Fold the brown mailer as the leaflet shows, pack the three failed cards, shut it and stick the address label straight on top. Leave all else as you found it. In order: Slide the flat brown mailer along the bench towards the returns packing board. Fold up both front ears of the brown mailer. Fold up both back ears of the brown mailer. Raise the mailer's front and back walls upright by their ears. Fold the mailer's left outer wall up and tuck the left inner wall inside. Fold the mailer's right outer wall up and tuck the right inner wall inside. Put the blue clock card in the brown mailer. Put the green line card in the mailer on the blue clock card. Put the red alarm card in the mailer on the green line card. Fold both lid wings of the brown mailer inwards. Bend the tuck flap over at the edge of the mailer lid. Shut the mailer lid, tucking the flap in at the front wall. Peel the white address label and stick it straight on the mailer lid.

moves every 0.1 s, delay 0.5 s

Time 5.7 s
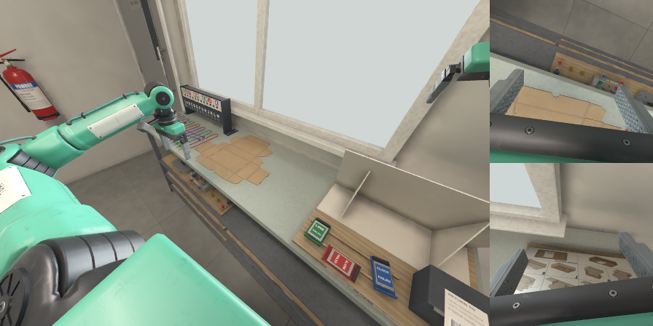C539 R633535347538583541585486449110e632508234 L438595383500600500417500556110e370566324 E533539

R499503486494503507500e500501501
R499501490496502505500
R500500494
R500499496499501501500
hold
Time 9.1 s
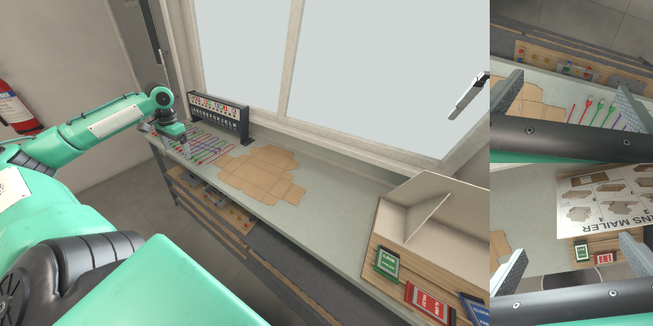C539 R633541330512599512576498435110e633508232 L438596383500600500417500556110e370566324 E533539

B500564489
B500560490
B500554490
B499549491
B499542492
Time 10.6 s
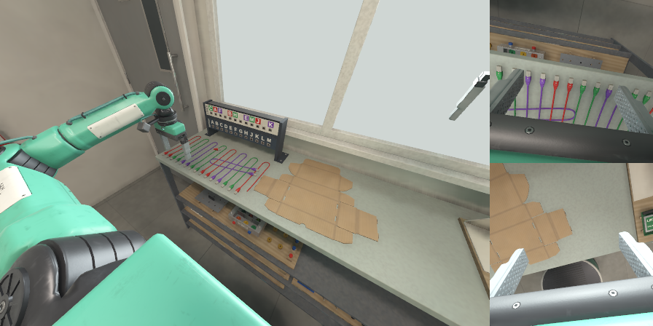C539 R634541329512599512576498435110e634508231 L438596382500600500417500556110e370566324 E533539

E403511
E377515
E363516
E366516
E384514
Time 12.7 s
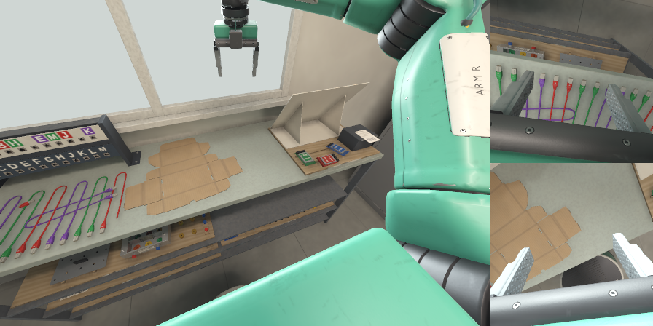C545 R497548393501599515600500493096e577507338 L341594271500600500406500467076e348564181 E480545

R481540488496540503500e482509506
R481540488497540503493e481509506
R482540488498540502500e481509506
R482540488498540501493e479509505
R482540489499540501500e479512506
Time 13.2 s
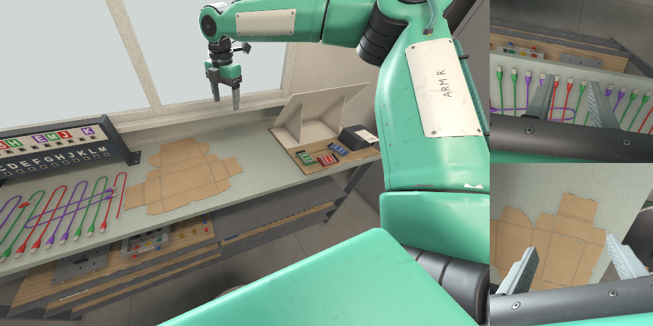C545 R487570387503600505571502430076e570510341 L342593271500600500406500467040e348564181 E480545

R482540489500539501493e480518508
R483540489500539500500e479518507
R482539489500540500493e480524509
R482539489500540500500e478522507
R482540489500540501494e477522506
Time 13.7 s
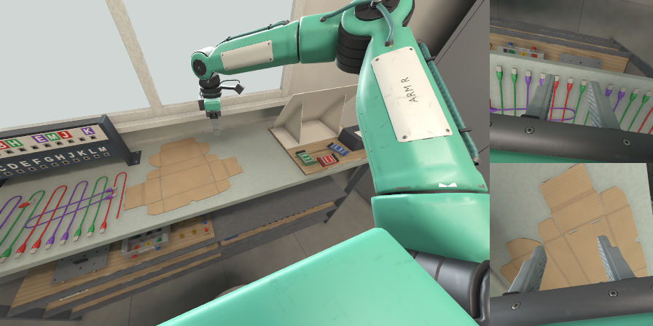C545 R476591382501600500506500400062e560514344 L342593271500600500406500467040e348564181 E480545

R483537490500538501500e477521505
R484535490500536500500e482527506
R488527492500528500500e485524505
R493517495500518500500e489514502
R497507498500509501500
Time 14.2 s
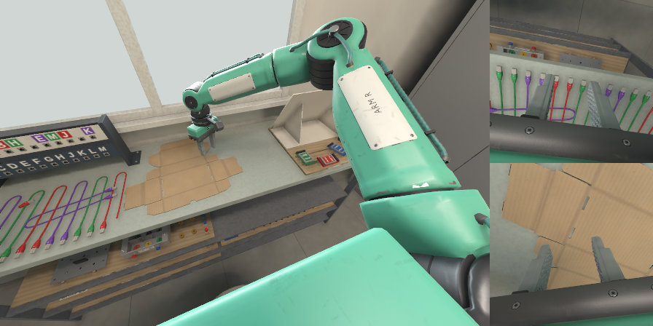C545 R466613376501600500439500421042e550523348 L342593271500600500406500467040e348563181 E480545

R500502498500503501497
R502499500500500500497
L501499500
hold
R501499499
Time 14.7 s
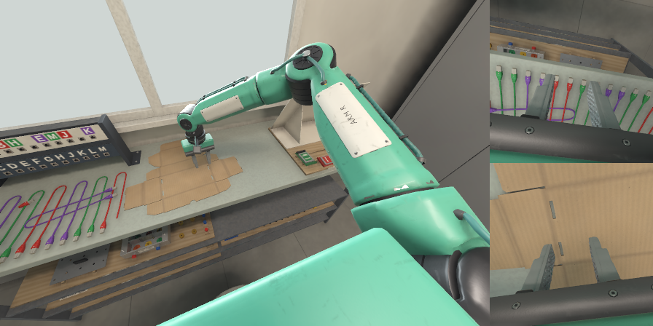C545 R459627373501600500409500459042e542533350 L342593271500600500406500467040e348564181 E480545

hold
hold
hold
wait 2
R500499499 L502498498
hold
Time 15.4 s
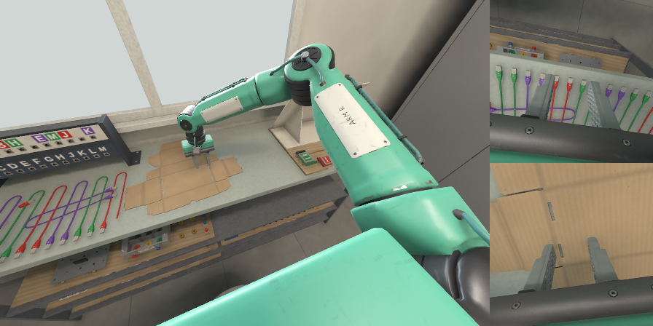C545 R459628373501600499408500460039e541534350 L342593271500600500406500467040e348563181 E480545

L502498499
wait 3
L501499499
L500500498500499500500
L500501498501498500500
L500502498501498499500
L500503497501498498500
L499505497501497498500
L499507497501496498500e502507498
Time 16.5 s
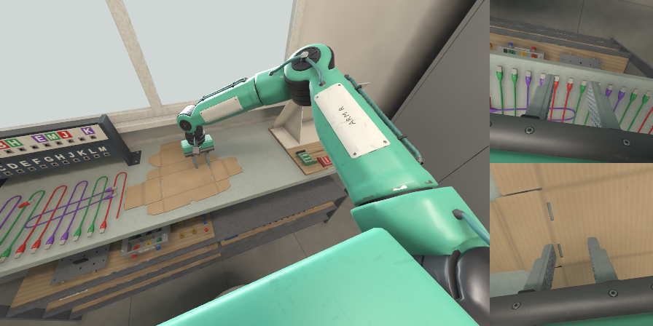C545 R459628373501600499408500460039e541534350 L342593271500600500406500467040e348564181 E480545

L499508497502495498500e502510497
L499508497502495497500e502511497
L499510498502495496500e502510497
L500512499502495496500e502512498
L501514500502495496500e502513499
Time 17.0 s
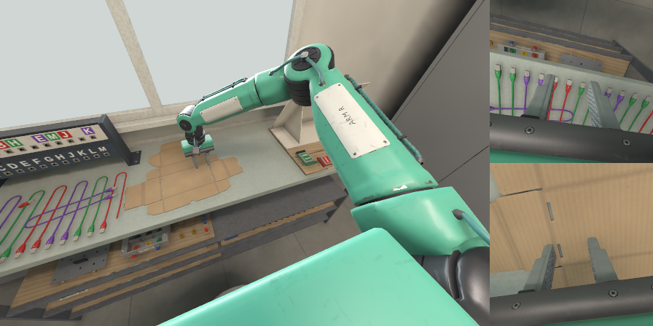C545 R459628373501600499408500460039e541534350 L341595270502600501407503463040e349565179 E480545

L502515501502495495500e502515500
L504516502503494494500e503517499
L505517505503494494500e503519500
L507519507503495494500e502519505
L509520511503496493500e502520507
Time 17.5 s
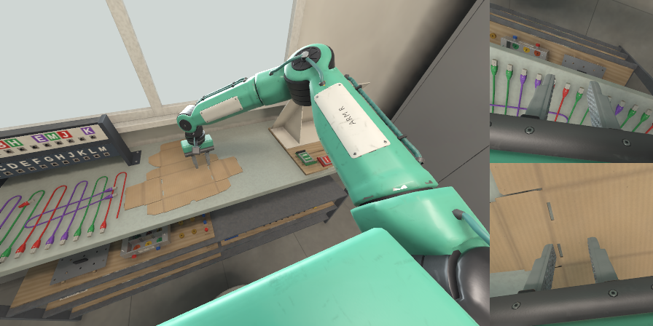C545 R459628373501600500408500460039e541534350 L340601269508600505411510455040e350572177 E480545

L511520514503496493500e502521509
L513520517503496493500e502522511
L516520520503497492500e501522514
L519519523503498492500e501522517
L522517527503499493500e501523521
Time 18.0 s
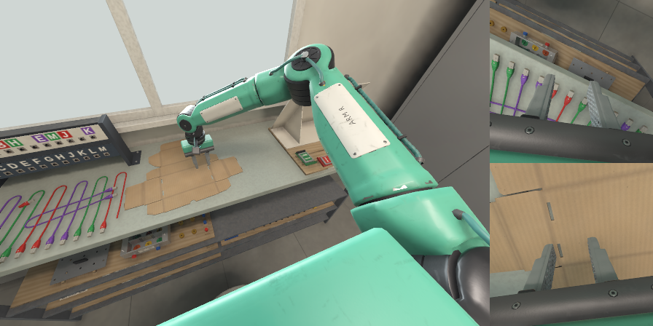C545 R459627373501600500408500460039e541534350 L342610271518598511418521447040e352582178 E480545

L524515530503499493500e501522524
L527514533503500493500
L530512535503501493500
L533509538503502494500e501518534
L534507539502503494500e501515537
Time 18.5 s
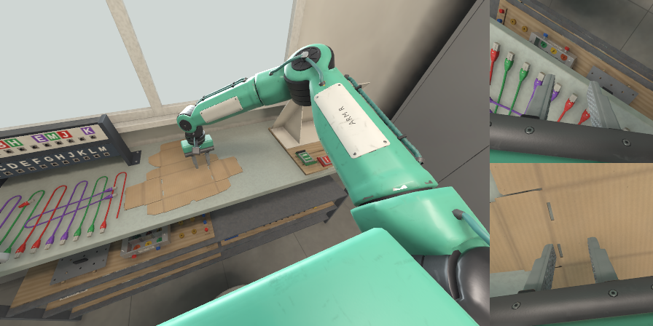C545 R459628373501600500408500460039e541534350 L349622281531594517425535444040e353593184 E480545

L536504539501503495500e501512540
L539502539501504496500e501509541
L540500539501504497500e501505543
L540499537500505498500e502502544
L541498535499505499500e502498546
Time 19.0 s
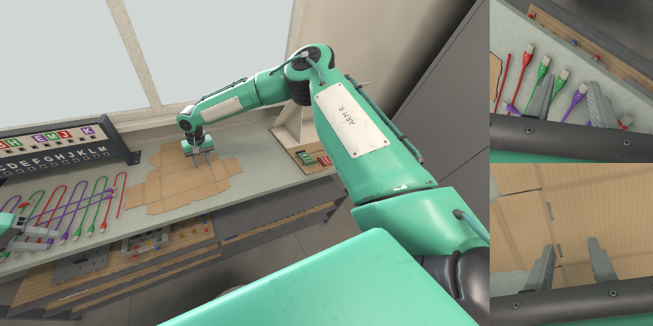C545 R459628373501600500408500460039e541533350 L363629299542588520429546447040e353604198 E480545

L540497533498505501500e503495546
L539496531497505502500e504492546
L538495528497505504500e504488545
L536495526497504505500e505485544
L534494524497504506500e505482542
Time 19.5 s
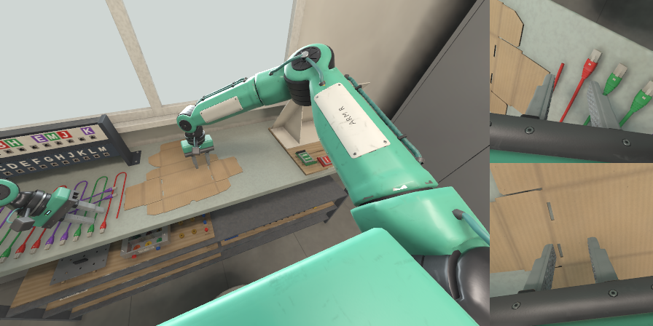C545 R459628373501600500408500460039e541533349 L383631319550585517429551452040e354607220 E480545

L531493521497504507500e506479540
L527493519498504508500e507478538
L523493517498503509500e507476535
L520493515499503509500e507475532
L517493514499502509500e508474530
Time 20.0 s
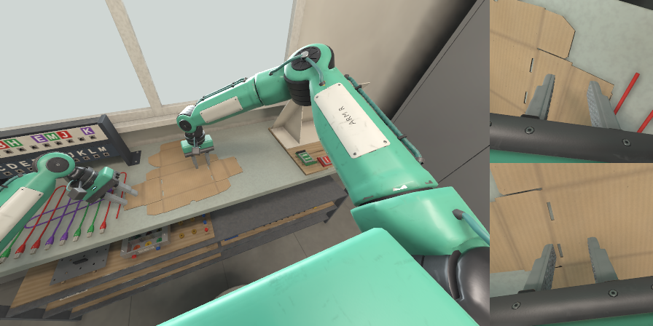C545 R459628372501600499408500460039e541533349 L402630335547588507422545456040e356602242 E480545

L514493513499501510500e509474528
L511492511499501510500e509474525
L508492510500501509500e508475521
L505493509500501509500e508475519
L503494508500500509500e508477517
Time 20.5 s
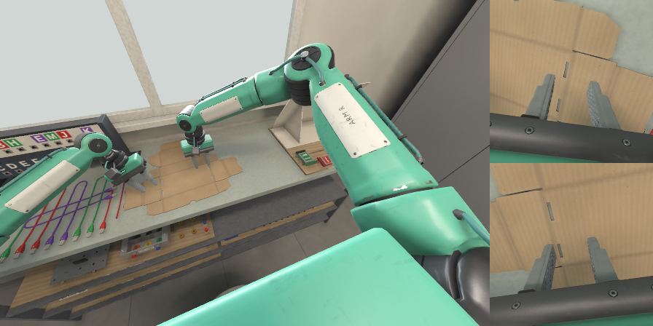C545 R459627372501600499408500460039e541533349 L416627345533594501414531460040e359590261 E480545

L502493507500500508500e508479515
L501493506500500507500e507481512
L500494505500500507500e508484512
L500495504501499506500e507487510
L499495503501499505500e505489507
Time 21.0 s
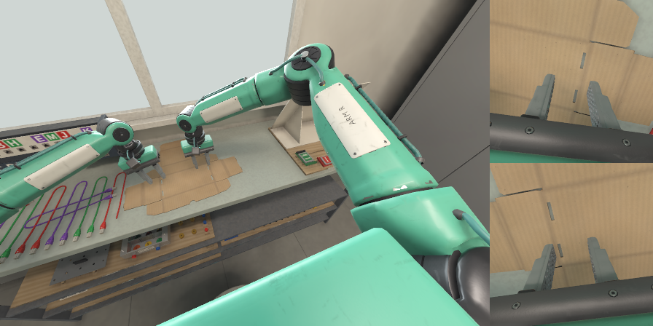C545 R459628372501600499408500460039e541533349 L421624351517599499409515461040e363576272 E480545

L499496502e503492504
L500497501500500502500
hold
hold
hold
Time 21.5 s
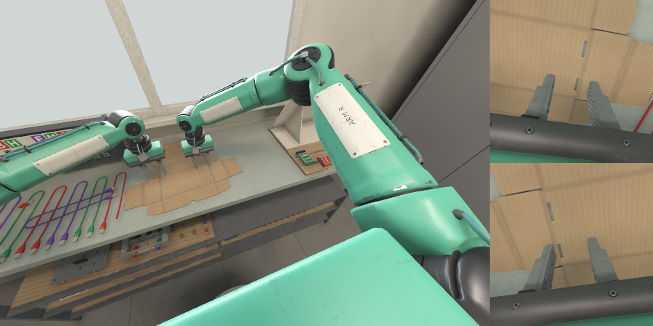C545 R459628372501600499408500460039e541533349 L421621355504600499408503460040e366567278 E480545

R503508499 L501513499
R504518499 L502527499
R505524500 L503536499500501501500
R504522500 L503534499
R504518499e502520504 L502530499e504513503
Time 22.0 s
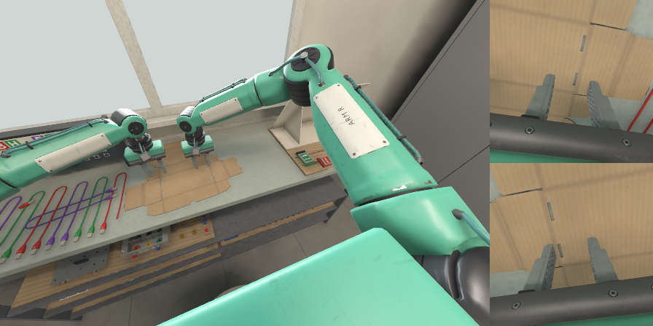C545 R459628372501600499408500460039e540534349 L420621355500600500408500460040e367564279 E480545

R502513499e503520504 L501523499
R502509499 L501516499
R501505499 L501509499
R501504499 L501505499
R501504499500501500500
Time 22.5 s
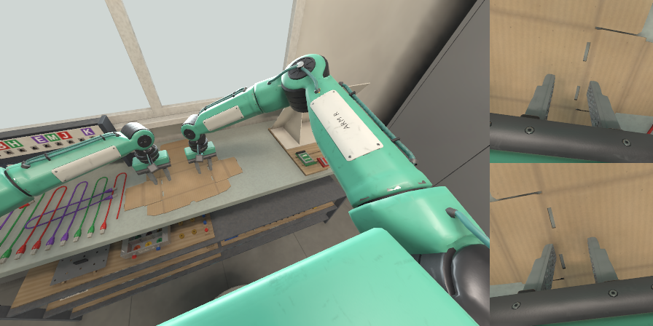C545 R460637372501600499408500460039e540539350 L421634355500600500408499461040e368571279 E480545

hold
hold
R510504493499501500500 L509504495499501500500
R519504487499502500500 L517504491500502500500
R525504484499503500500 L523504488500503500500
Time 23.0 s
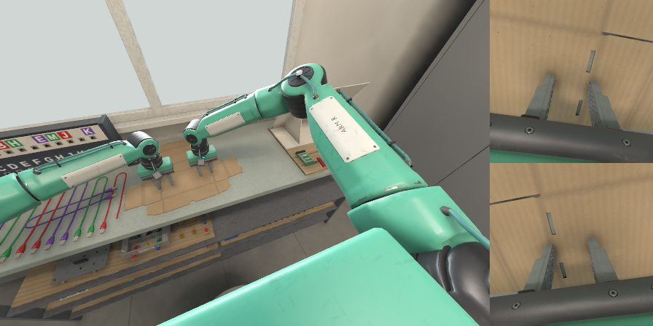C545 R460640373500600500408500460039e541543352 L421640356499600500408500461040e368573280 E480545

R526504483499503500500 L524504487499503500500
R525504484499503500500e522501503 L524504487499503500500
R524504484499503501500e525507504 L524504488499503500500
R524504484499504500500e524506503 L523504488499503500500
R523504485499503500500e519501501 L521504489499503500500
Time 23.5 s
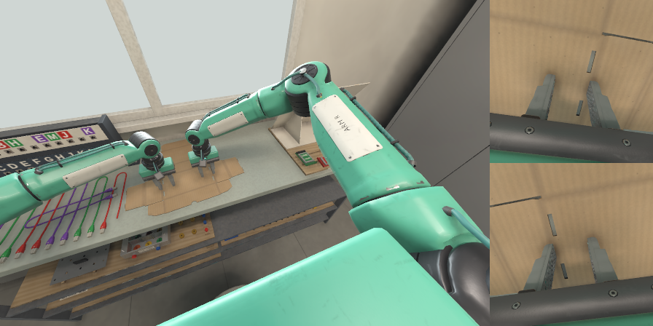C545 R464640371500600500408500462039e545542352 L424640355499600501408500462040e369573281 E480545

R517504488499502500500 L516504491
R512504491499502500500 L512504493500502500500
R507504495
hold
hold
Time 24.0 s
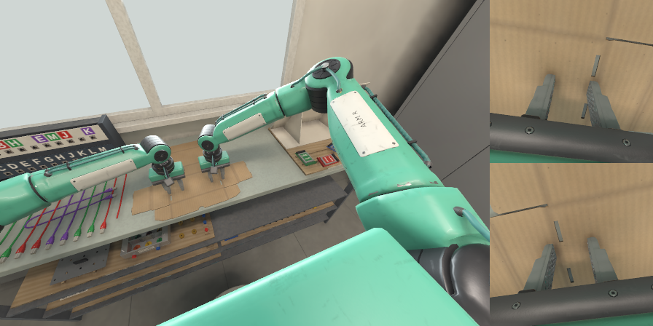C545 R475640364500600501406500467039e556540353 L434640349499600501406500466039e371574283 E480545

R499495498499498500461 L497495494499499500460
R499487497499497500500 L490488488499497500500
R514482493 L481482476e479490478
R535484487 L475483464e473490469
R547490485e548497495 L473489458e472492462
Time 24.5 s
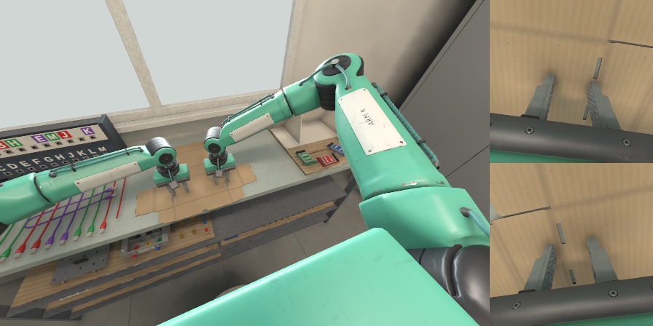C545 R479640361500600501405500469039e560538353 L438640347499600501405500469040e372574284 E480545

R548496485e551508495 L474496458e474496460
R542502486 L479502462e478498465
R533508486 L485508468
R520515490e517517500 L491516480
R508520494e508525504 L497521491
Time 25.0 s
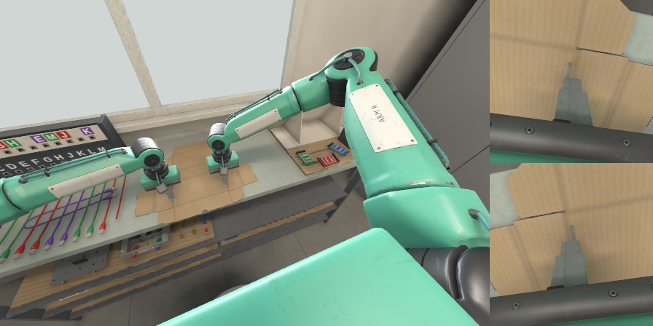C545 R486635357500600500406500466000e567534351 L431635338499600500406499466000e364571275 E480545

R496516496e495518505 L506515500
R489506496e488509505 L512505503
R489499496e490501503 L511499503
R492496497 L508496502
R492491496500499502500 L508491502
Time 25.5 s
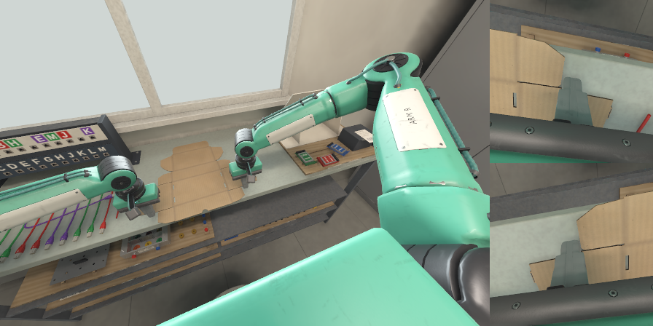C545 R504637351500600500406500466000e587539349 L421637321499600501406499467000e353571259 E480545

R492485496 L509485502
R489481495 L513481503
R488481495 L513482503
R498491498 L504491500
R509504502 L492504496
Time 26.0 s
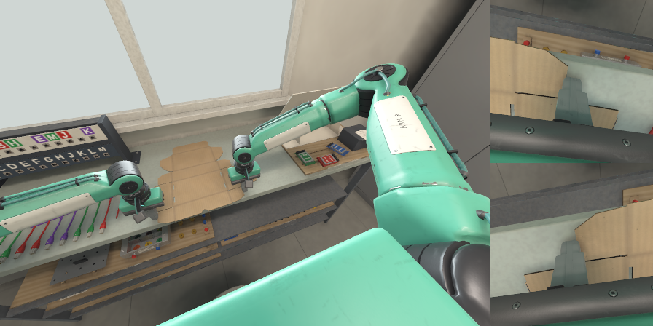C545 R503641350502600500406502467000e584542350 L423640321497600499406497466000e355572262 E480545

R511516503 L490516495
R506520501 L495521497
R500515499e494506503 L501516499
R496506498 L505504502501500498500
R496499498 L508492502503500493500
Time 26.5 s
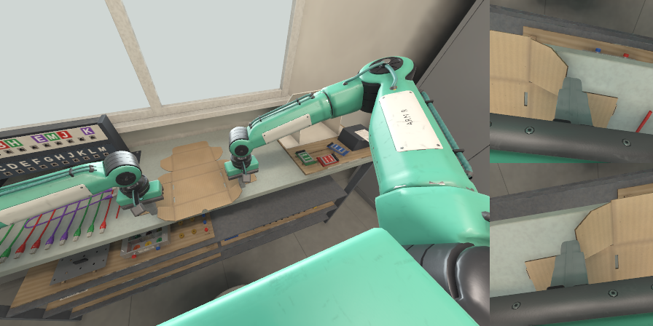C545 R501633350502600500406502466000e585539350 L424633322498600499406498466000e355569263 E480545

L509485502505500488500
L512482503506500485500e493499484
L516484505505500485500e495499489
L521489507504500490500
R499500499 L525494508501500496500
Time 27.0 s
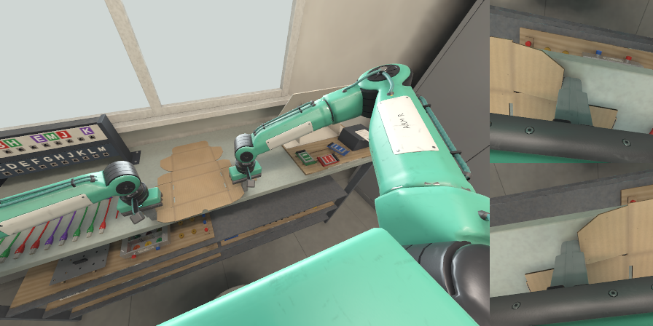C545 R503641350500600500406500466000e586542350 L423640321500600500406500467000e354573259 E480545

L527499509498500506500
R500498499499500501500 L528503509495501514500
R497492498498500507500 L526508508494501516500
R493486497496500513500 L522512507495500514500
R490483495494500516500 L515512504497500508500
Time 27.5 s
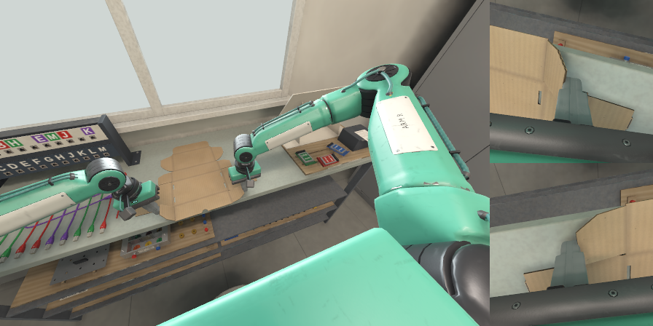C545 R503641350500600500406500466000e586542350 L429634324521597508408523467000e351573254 E480545

R486484493494500515500 L509511502499500503500
R481488492497500509500 L503508500
R477493491499500502500
R474500490502500493500e458492512
R473504489505500487500e440486513
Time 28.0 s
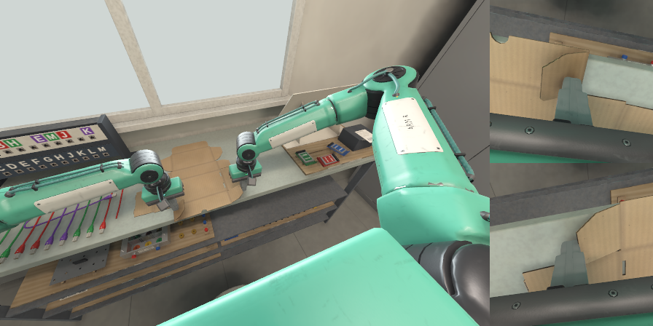C545 R501638349491600497406491466000e591543348 L442636328502600501406502466000e364572275 E480545

R474508489506500485500e434486510
R479513491505500486500e442495507
R487515494503500491500e460502504
R493511497e480504502 L500500499
R498494499e498499500 L499490499
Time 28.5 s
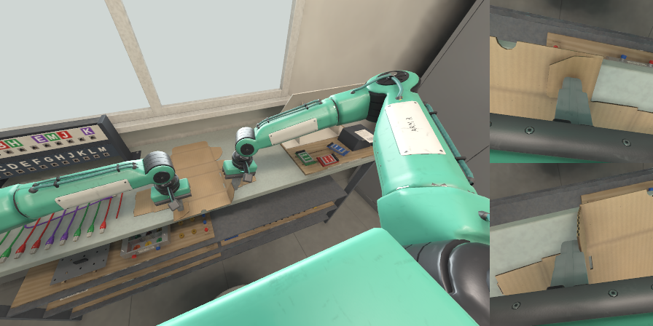C545 R492634346481598493408480467000e588545350 L444639329499600500406499466000e366574279 E480545

R501475500e509491498 L498475499
R503460500e512481495 L498460498
R504456500e513479494 L497456498
R503469500e507484495 L498469499
Re501494498 L499488499
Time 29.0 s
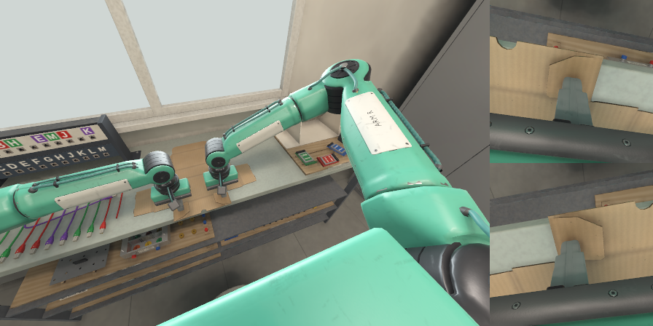C545 R482639342501600500406501466000e564541353 L444639329500600500406500466000e367574279 E480545

hold
hold
hold
hold
R500499498
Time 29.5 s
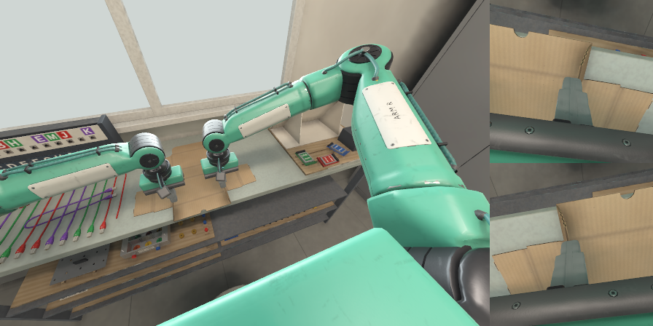C545 R483623343500600500406500466000e569533351 L443623328500600500406500466000e365565278 E480545

L500500499
hold
hold
hold
R502500520 L482500513
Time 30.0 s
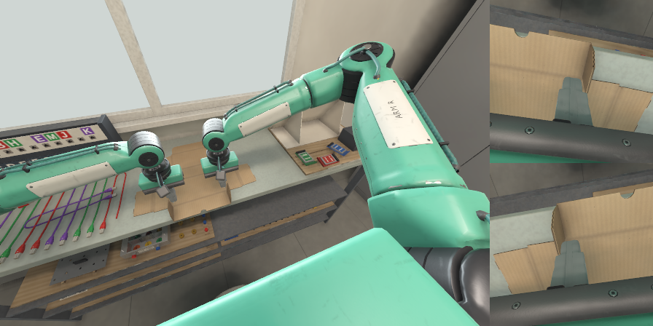C545 R483623343500600500406500466000e569532351 L443623328500600500406500466000e365565278 E480545

R504502541 L463501527e492498490
R507508553500501500500 L454507535e492499490
R509514554 L455513535
R511518555 L457517535
R510518554e497519505 L458519535
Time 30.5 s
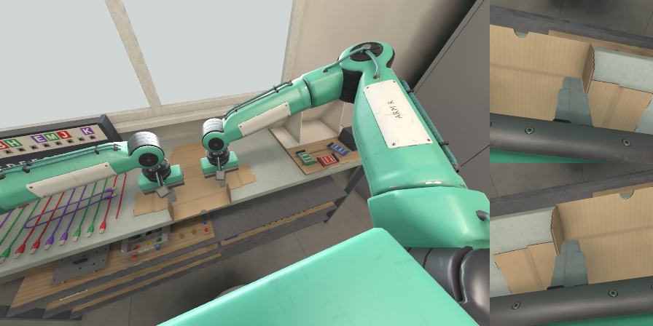C545 R483623343500600500406500466000e569532351 L442623328500600500406500467000e365565278 E480545

R510520553e493519505 L459521534
R508521549e490521505 L462521532
R505524534e490521504 L475524523
R500524517 L490525514
R493516503 L504516507
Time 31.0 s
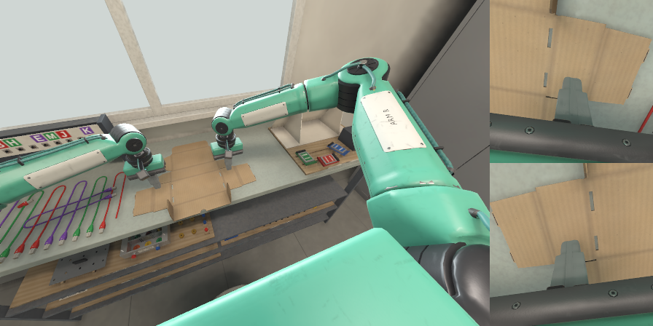C545 R487629371500600499406500467000e573540352 L419628347500600499406500466000e362566274 E480545

R488505496 L512505504
R489500496 L511500503
R493497497 L507497502
R492492496 L507492502
R492486495 L509486502
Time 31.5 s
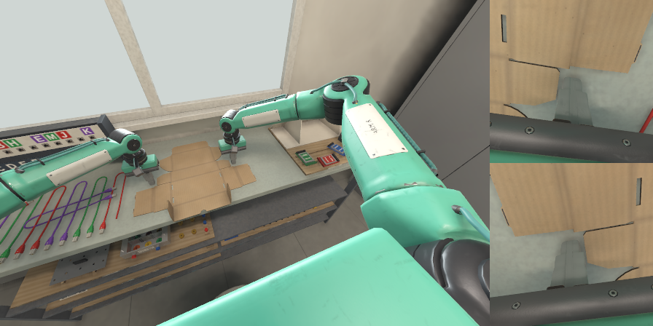C545 R490641389500600499406500467000e570550354 L406641359500600499406500466000e365572276 E480545

R489480493 L513480502
R488480493 L514480502
R497490497 L504490499501501498500
R509503501e506502500 L493504495
R511516502 L490517494
